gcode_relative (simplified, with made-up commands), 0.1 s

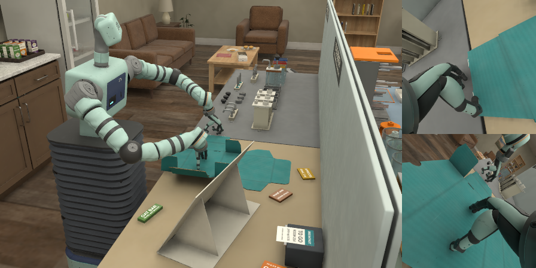R 506 -19 13, 1 3 -100, 0 100 3, 81, tips 13 -8 103, 18 89 104, 4 89 105. L 482 306 11, -27 -15 -95, -83 -47 31, 29, tips 13 -11 91, 13 -68 92, 5 -37 63. Base. Camera 909 -1549 878, -23 88 -41, 97 25 -1

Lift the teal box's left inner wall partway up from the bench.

T2 G91 G1 X0.3 Y-5.0 Z-0.6 A0.0 B0.0 C0.0 S29.5
